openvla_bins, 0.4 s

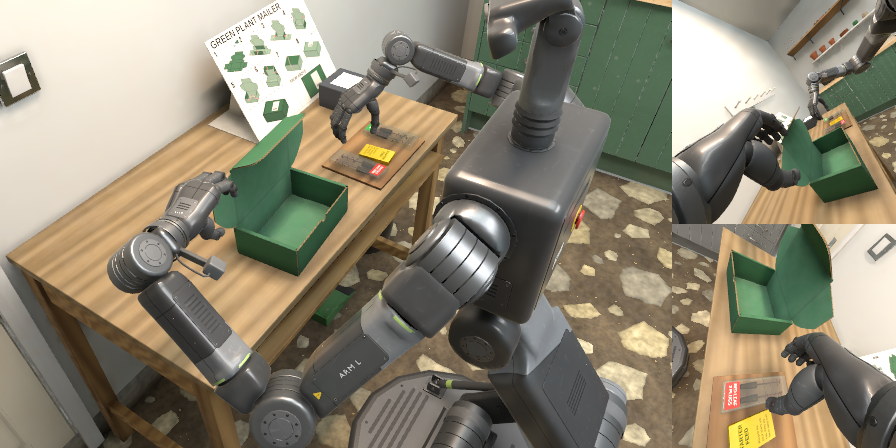R 54 -223 1399, 0 73 68, -91 29 -30, 68, tips 15 5 125, 21 88 125, 4 89 126, -12 89 122, -28 90 109. L -195 -22 997, 22 11 97, -24 97 -5, 56, tips 15 -11 124, 21 -82 125, 4 -82 125, -13 -83 122, -28 -85 109. Base. Camera 1767, 0 -73 -69

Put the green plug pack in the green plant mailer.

178 78 181 128 74 76 180 128 128 128 128 128 128 128 128 128 128 128 128 128 128 128 128 128 128 128 128 128 149 128 128 128 128 128 128 128 128 128 128 128 128 128 128 128 128 128 128
